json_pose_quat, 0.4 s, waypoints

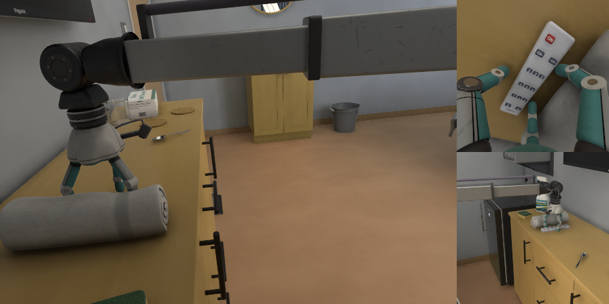R 368 817 18, -1 0 -100, -98 21 0, 86, tips 0 -52 147, 46 23 146, -45 24 147. Camera -163 696 297, 90 -19 -38, -24 -97 -8
{"arm": {"position": [0.368, 0.817, 0.018], "rotation": [0.003, 0.627, -0.779, 0.000], "gripper": 0.086, "thumb": [0.000, -0.052, 0.147], "index": [0.046, 0.023, 0.146], "middle": [-0.045, 0.024, 0.147]}}

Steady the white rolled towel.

{"arm": {"position": [0.367, 0.818, 0.018], "rotation": [-0.002, 0.626, -0.780, 0.001], "gripper": 0.057, "thumb": [0.000, -0.035, 0.146], "index": [0.030, 0.018, 0.146], "middle": [-0.030, 0.017, 0.146]}}
